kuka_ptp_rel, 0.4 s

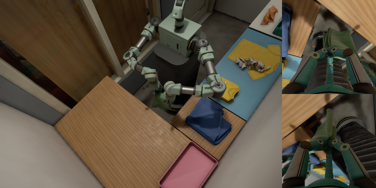R joints 82 0 -73 88 124 -123 -80, 454 111 974, -1 12 -99, -87 -49 -5, 8, tips 0 -15 146, 3 2 146, -14 8 145. L joints 97 52 -94 112 -114 102 -1, 459 234 974, 0 -12 -99, 87 -48 5, 6, tips 0 4 143, -5 -4 145, -21 -8 142. Torso joints 357. Base. Camera 881 599 2204, -24 -41 -88, -66 73 -16

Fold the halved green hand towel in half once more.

R: PTP_REL {A1 -4.18, A2 0.04, A3 -0.33, A4 -0.65, A5 -4.98, A6 1.24, A7 -2.48}
R: GRIP(24.2)
L: PTP_REL {A1 -3.95, A2 -0.26, A3 -0.79, A4 -0.68, A5 -2.03, A6 -3.60, A7 1.11}
L: GRIP(20.8)
